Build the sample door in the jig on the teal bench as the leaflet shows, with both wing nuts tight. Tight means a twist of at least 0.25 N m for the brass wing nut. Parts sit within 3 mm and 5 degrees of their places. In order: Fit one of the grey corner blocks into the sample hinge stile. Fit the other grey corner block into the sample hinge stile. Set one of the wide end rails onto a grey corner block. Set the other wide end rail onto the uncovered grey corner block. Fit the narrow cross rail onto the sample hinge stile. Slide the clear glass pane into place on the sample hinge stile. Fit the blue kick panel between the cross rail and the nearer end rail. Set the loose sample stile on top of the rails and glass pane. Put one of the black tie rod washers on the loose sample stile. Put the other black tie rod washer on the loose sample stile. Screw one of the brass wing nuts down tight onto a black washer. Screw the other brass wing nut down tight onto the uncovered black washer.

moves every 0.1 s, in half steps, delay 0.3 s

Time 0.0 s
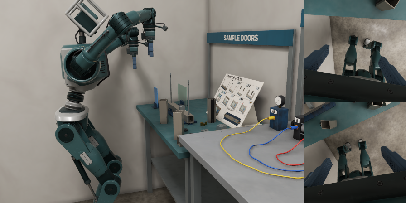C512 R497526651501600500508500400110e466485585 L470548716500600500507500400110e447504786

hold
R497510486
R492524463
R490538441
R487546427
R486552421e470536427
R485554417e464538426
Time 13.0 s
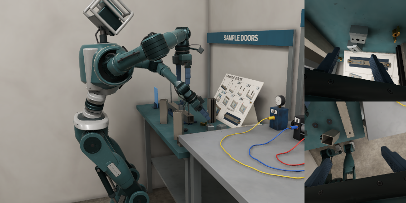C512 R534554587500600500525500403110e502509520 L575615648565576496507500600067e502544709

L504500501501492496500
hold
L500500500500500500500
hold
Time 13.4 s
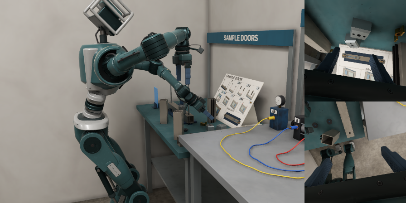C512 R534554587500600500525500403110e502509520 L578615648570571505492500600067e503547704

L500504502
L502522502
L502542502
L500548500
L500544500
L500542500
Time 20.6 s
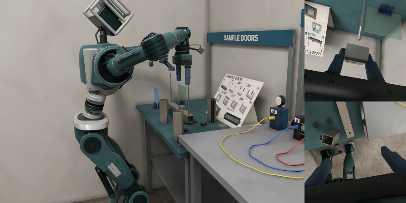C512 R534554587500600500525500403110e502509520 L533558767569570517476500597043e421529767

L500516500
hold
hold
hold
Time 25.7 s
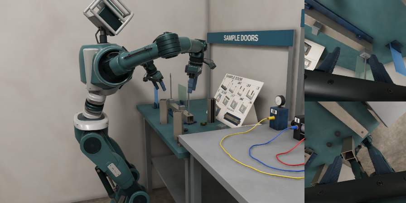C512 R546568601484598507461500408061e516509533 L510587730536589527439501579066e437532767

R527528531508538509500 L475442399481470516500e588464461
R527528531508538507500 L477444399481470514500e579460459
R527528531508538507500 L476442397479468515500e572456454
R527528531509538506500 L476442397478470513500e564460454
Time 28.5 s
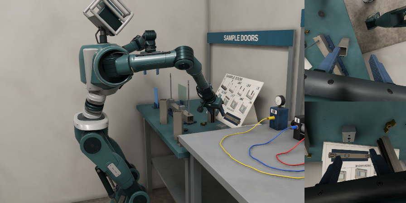C512 R589610643544576548425501566061e532526564 L496554674500600500405500531066e479512745

R514510509503518495500
R507504505
hold
hold
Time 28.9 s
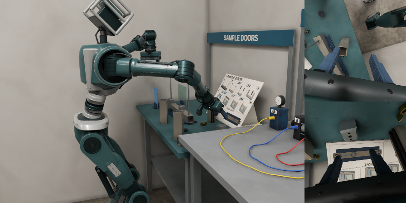C512 R595614647558571540442501582061e533539567 L496554674500600500405500531066e479512745

hold
hold
hold
L500500502
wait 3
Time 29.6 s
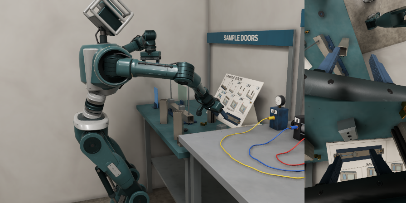C512 R595615647560571538445501584061e533541568 L496554674500600500405500531066e479512745

R501522496
R501544494500498498500
R499552496
R502542500
R500540500
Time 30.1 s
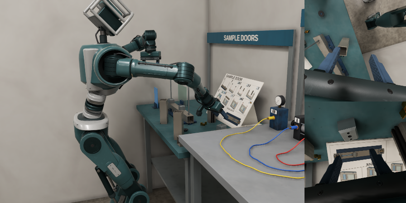C512 R596616647560571538445501584061e532542568 L496554674500600500405500531066e478512745

R500540498e497522513
R500534498
R500522500
hold
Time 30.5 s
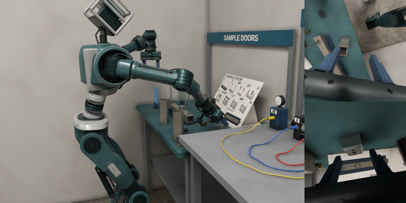C512 R596626647560570538444502583061e531549569 L496554674500600500405500531066e478512745

R500502500
hold
hold
R500500500498500500466
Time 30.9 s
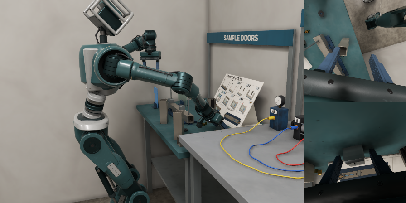C512 R595631646560570538444502583061e531552571 L496554674500600500405500531066e478512745

hold
hold
hold
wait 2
R500482500502498500500
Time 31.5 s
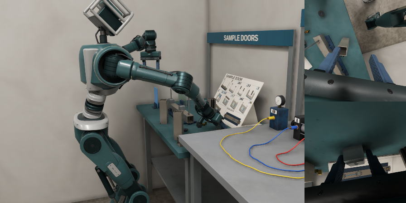C512 R596631646560571538444503583043e531551571 L496554674500600500405500531066e478512745

R496452503502492500500
R485422507502482500500
R464410512500470500500e510418467
R446408515500462500500e506406468
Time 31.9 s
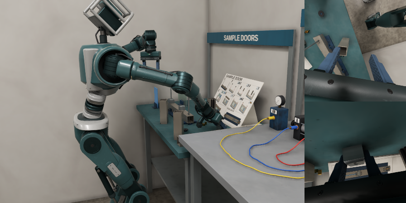C512 R595630646560571538444502583037e531551571 L496554674500600500405500531066e478512745

R436414517500460500500e501404477 Le500500500
R432416518498460500500e494406479
R430414519498460500500e490414482
R430414519500460500500e486422481
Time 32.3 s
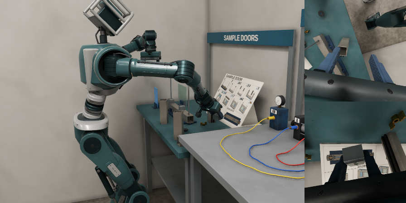C512 R589613649552570549430502571037e532536564 L496554674500600500405500531066e478512745

R430416519500460500500e484444475
R430414517500458500500e484474462
R430414517500458500500
R430414517500458500500
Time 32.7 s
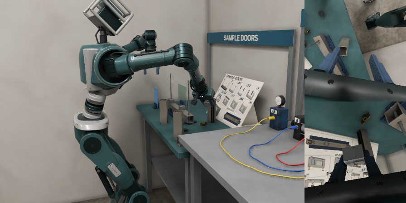C512 R575595652536571561413503549037e530518559 L496554674500600500405500531066e478512745

R428412519500458500500
R429416523500458502500
R430418529500458502500
R437430542500460500500
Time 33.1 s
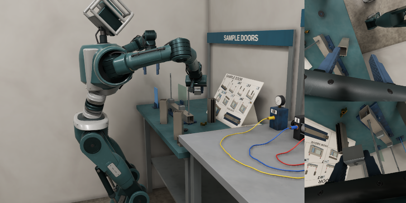C512 R561578656517571568402503522037e527515552 L496554674500600500405500531066e478512745

R449452560500462500500
R464474563500468500500
R480488551500478502500
R490496531500488500500
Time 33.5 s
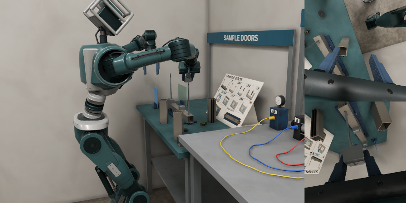C512 R547561663497571570400502493037e527514552 L496554674500600500405500531066e478512745

R497498515
R501500504502500500500
hold
hold
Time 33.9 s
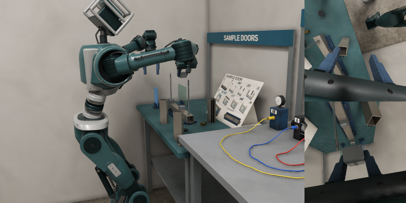C512 R542558673484572568403502475037e531516563 L496554674500600500405500531066e478512745

R515502515
R531502530
R539504541
R541506538500500500500
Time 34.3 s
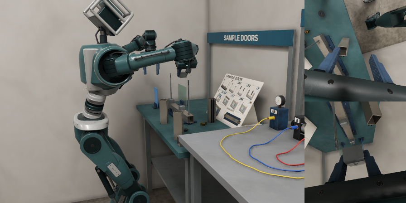C512 R542558674484571569403502475037e531516564 L496554674500600500405500531066e478512745

R530512528e504506538
R520518518
R510520508
R502520502
